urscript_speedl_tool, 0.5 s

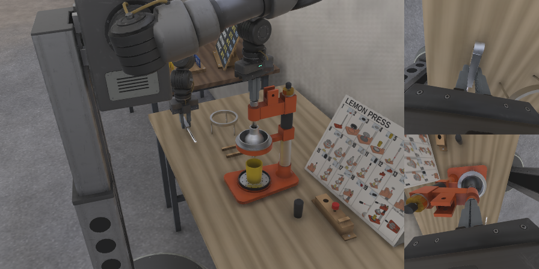R 119 619 1153, 0 100 0, -84 0 -54, 1. L -127 927 1509, 0 100 0, 95 0 31, 15. Base. Camera 973, -4 54 84, 100 6 0

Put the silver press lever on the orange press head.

speedl(in_tool([0.000, 0.000, 0.019, 0.00, 0.00, 0.00]), a=5) # right
rq_move(255) # right
speedl(in_tool([0.000, 0.000, 0.000, 0.00, 0.00, 0.00]), a=5) # left
rq_move(255) # left
set_base([0.000, 0.000, 0.000])
